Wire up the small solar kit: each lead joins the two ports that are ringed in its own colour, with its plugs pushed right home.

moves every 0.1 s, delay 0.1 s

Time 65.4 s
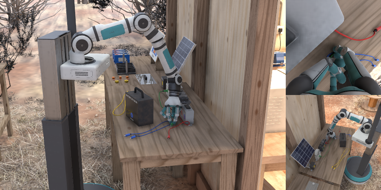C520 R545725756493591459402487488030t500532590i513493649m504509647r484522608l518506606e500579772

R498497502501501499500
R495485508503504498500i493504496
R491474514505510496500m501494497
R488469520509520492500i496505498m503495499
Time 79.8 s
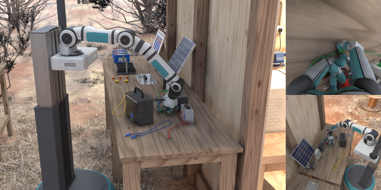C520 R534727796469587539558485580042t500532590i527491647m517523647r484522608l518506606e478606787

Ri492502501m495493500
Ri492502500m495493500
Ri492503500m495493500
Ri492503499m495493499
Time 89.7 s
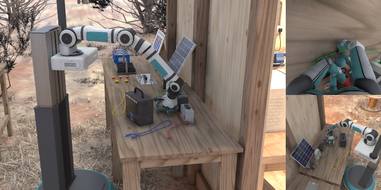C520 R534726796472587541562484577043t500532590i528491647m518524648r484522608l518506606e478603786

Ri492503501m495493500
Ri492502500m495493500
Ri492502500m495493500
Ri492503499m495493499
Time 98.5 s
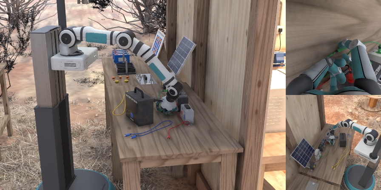C520 R534726795475581553575482563046t500532590i533489647m520528647r484522608l518506606e476607781

hold
hold
Ri492502501m495493501
hold
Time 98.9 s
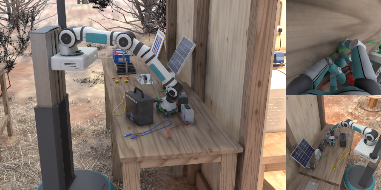C520 R534727795475581553575482563046t500532591i533489647m520528647r484522608l518506606e476607782

Ri492502501
Ri492503501m495493501
Ri492503500m495493500
Ri492503500m495493500
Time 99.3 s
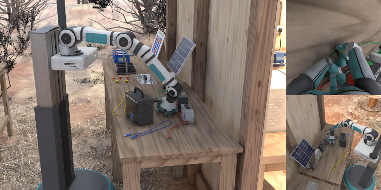C520 R534727795475581553575482563041t500532590i525492648m515521648r484522608l518506606e476607782

Ri491503499m494492499
Ri492503500m495493500
Rm495493499
Ri491504499m494492498
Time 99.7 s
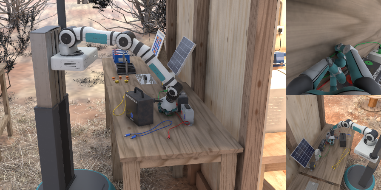C520 R534727795475581553575482563037t500532590i519493650m512516650r484522608l518506606e476607782

Ri490505497m494491496
R499502499499501500500
Rm496491497
R499502500i491506496
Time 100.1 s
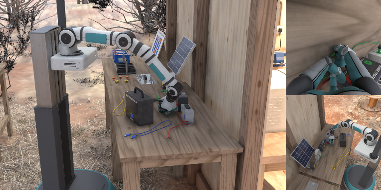C520 R534726795475581554575482563036t500532591i518493651m510515651r484522608l518506606e476607782

Rm496492497
hold
Ri508499500m505507500
hold
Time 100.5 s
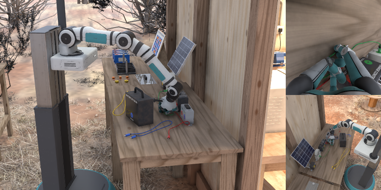C520 R534726795475581553576482563035t500532590i517493651m510515651r484522608l518506606e476607782

Ri509500500m505506500
Ri509499500m505507500
Ri508497500m505507499
Ri505497499m505507499
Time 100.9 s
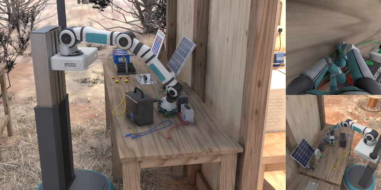C520 R534727795475581553576482563041t500532591i527492651m516522651r484522608l518506606e476607782

Ri505497498m505507499
Ri504498498m503504498
Ri503499498
Ri501500498m500500498
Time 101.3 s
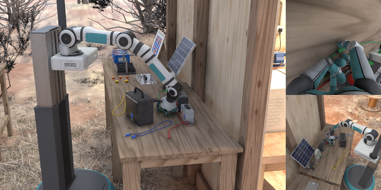C520 R534727795475581553576482563046t500532590i532489649m520528649r484522608l518506606e477607782

Ri500500498
Rm500500499
hold
R499494498498499499500
R499484496495497498500
R502478496492497496500
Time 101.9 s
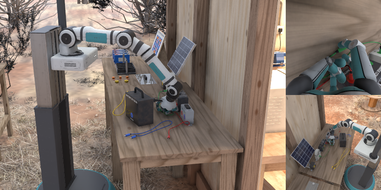C520 R534725795476583551575483564046t500532591i533489647m520528647r484522608l518506606e477605782

R506478499490498493500
R504481503490498493500
R499485506493497497500
R496490505496497500500
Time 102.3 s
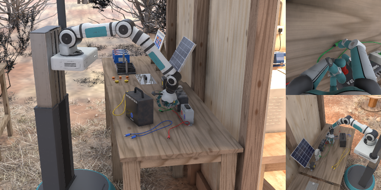C520 R536717795481590538571485569047t500532590i533489647m520528647r484522608l518506606e476590786

R497495502
R498498500499500500500
hold
hold
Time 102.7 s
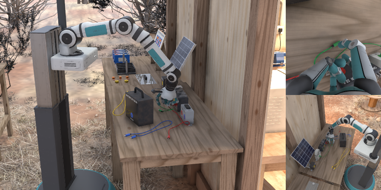C520 R535716795480591535570488570047t500532591i533489647m520528647r484522608l518506606e476586788

hold
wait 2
R499494500497507500500
R499490500494515500500
R500488499492522500500
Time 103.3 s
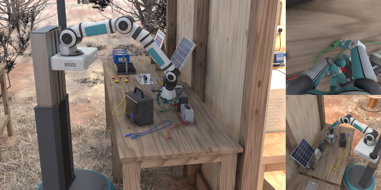C520 R535714796483593534575490565047t500532591i533489647m520528647r484522608l518506606e475585788

R501491499490527500500
R501492498490531499500
R501493498491532498500
R501493498492532497500
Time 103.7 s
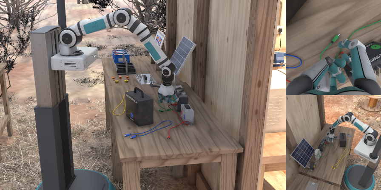C520 R536711795496597525595496530046t500532591i533489647m520528647r484522608l518506606e473574790

R501494499492533496500
R501494499494533496500
R500494500496533496500
R499495501498533495500
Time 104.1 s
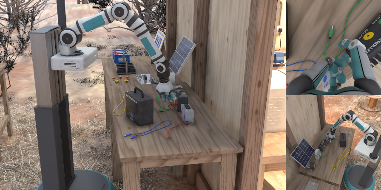C520 R537709794511598513598491482047t500532590i533489647m520528647r484522608l518506606e469566794

R497497502499534495500
R496498504501534497500
R496499505503534498500
R495500505504534499500
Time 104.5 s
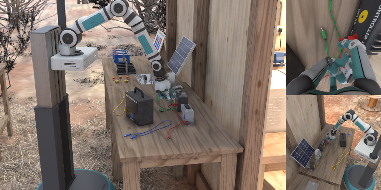C520 R537708795521598505580486442047t500532591i533489647m520528647r484522608l518506606e467562798

R494500505504533500500
R493501505505533501500
R492503505505534502500
R491504504505534504500
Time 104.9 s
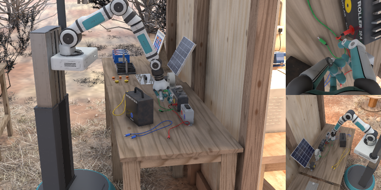C520 R535708798522598500536492407046t500532590i533489647m520528647r484522608l518506606e467561801

R491504504505534504500
R492504503504534504500
R492504503503533504500
R493503503502532503500
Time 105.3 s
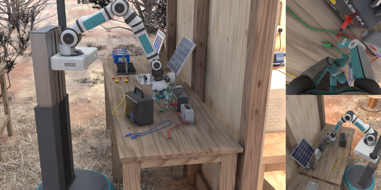C520 R531711800514599497486499401047t500532591i533489647m520528647r484522608l518506606e468562803

R493503503501530503500
R494504503500526503500
R495504502500522502500
R496503501500516501500
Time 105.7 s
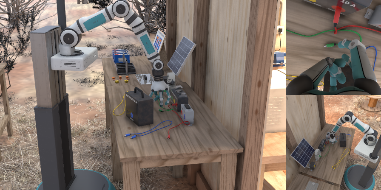C520 R529713801508599493447498415046t500532590i533489647m520528647r484522608l518506606e469564805

R497502500500511501500
R497501500499506501500
hold
R499499499
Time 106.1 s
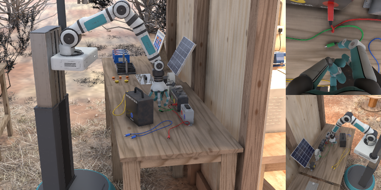C520 R528714801505599491435496424047t500532591i533489647m520528647r484522608l518506606e470565806

hold
hold
hold
hold
R499506505
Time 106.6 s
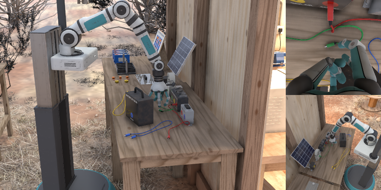C520 R528714801505599491435496424046t500532590i533489647m520528647r484522608l518506606e470565806

R498514510
R498518511500500499500
R499517509
R498514505
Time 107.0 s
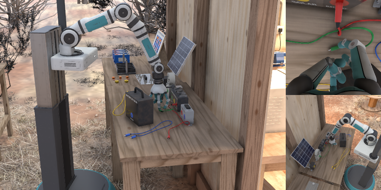C520 R527720805506599491435497424047t500532591i533489647m520528647r484522608l518506606e472569808

R499510502
R499505500
hold
hold
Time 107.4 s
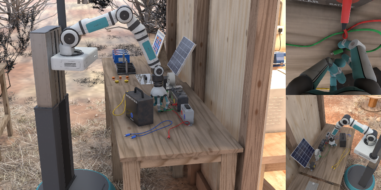C520 R527724806506599491435497424046t500532590i533489647m520528647r484522608l518506606e473573809

Ri490503500m494492500
Ri492503501m495493501
Ri492503501m495493501
Ri492503501m495493501
Ri491503500m495493500
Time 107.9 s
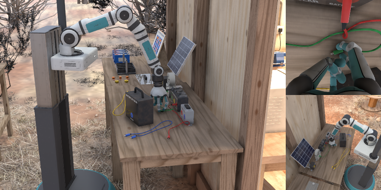C520 R527724806506599491435497424041t500532591i525492648m516522648r484522608l518506606e473573809

Ri490503498m494492499
Ri492503498m495493498
Ri491503497m494491497
Ri490506496m494488495
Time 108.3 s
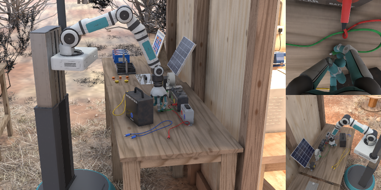C520 R527724806506599491435497424035t500532590i516493648m509515648r484522608l518506606e473573809

Ri489508495m495486494
Ri491511494m498485493
Ri494513494m502485493
Ri497514495m505486494
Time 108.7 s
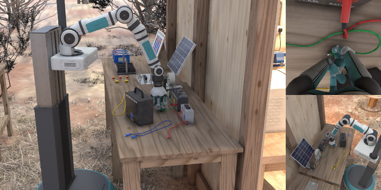C520 R527724806506599491435497424032t500532591i510493646m504512646r484522608l518506606e473573809

R495493500500497500500
R489481503500491501500
R484473505499483502500
R480473506499474503500
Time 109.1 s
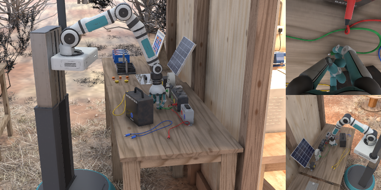C520 R525719807506599491443496418033t500532591i512493647m506512647r484522608l518506606e472569810

R479477507499468504500
R480481507498467504500
R481484506498467504500
R482486506499466504500
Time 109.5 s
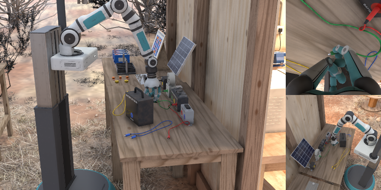C520 R517711810505599491480492402033t500532590i512493647m506512647r484522608l518506606e466558811

R482487506499466504500
R482489507499466503500
R482490508499467503500
R482491508499467503500
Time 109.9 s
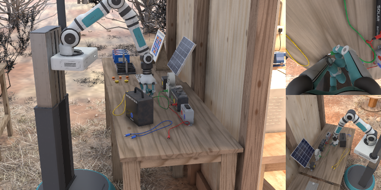C520 R508705814505600491537490408033t500532591i512493647m506512647r484522608l518506606e461552813

R481492508500466503500
R481493509500466502500
R482494510500467502500
R482496511500467502500
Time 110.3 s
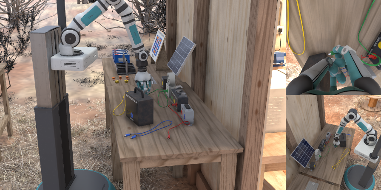C520 R501702818505600493578491438033t500532590i512493647m506512647r484522608l518506606e456547815

R483497512500466502500
R482499512500466502500
R484500512500467502500
R486501512500467503500
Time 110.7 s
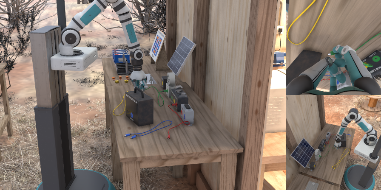C520 R493701823505600495598494484033t500532591i512493647m506512647r484522608l518506606e453544818

R487502511500466503500
R488503511500466503500
R491504511500466503500
R493505511499466504500
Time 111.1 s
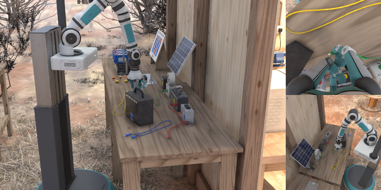C520 R488703828503600496594498534033t500532590i512493647m506512647r484522608l518506606e453544821

R496505510499467504500
R499505509500467504500
R501506508500466504500
R504506507500466504500
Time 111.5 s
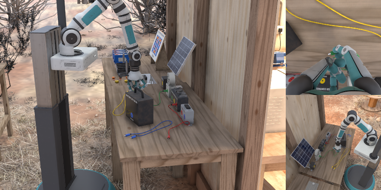C520 R487705833499600496566504575033t500532591i512493647m506512647r484522608l518506606e454547824

R506507506501467504500
R509507506501467504500
R512507505501466504500
R515507505501466504500
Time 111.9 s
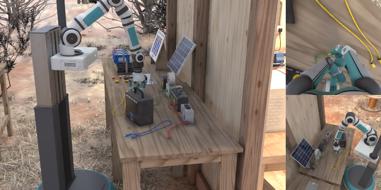C520 R491709836495600495520506598033t500532590i512493647m506512647r484522608l518506606e457551827

R517508503502466503500
R520508503502466503500
R522509502502467503500
R525510502503467502500
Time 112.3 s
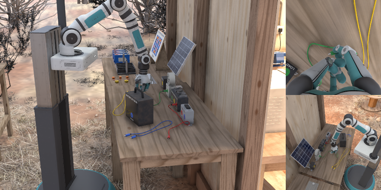C520 R499713838492599494470504595033t500532591i512493647m506512647r484522608l518506606e462557828

R527511503503467502500
R530512504502468502500
R530513506502471501500
R529513508502477501500
